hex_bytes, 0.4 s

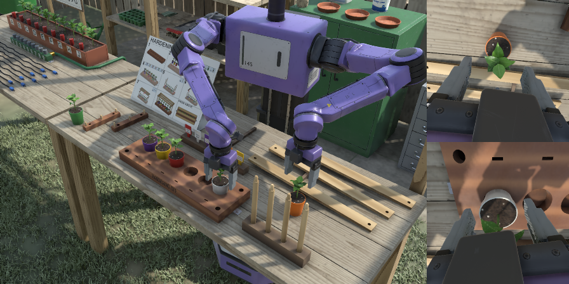R 18 931 1081, 0 100 0, -85 0 53, 78. L 259 858 1014, 0 100 0, -68 0 74, 78. Base. Camera 1008, 0 58 81, 100 1 0

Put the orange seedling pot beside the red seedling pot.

8007FF74E8008008002B58077FFABB8008008002A4800800800
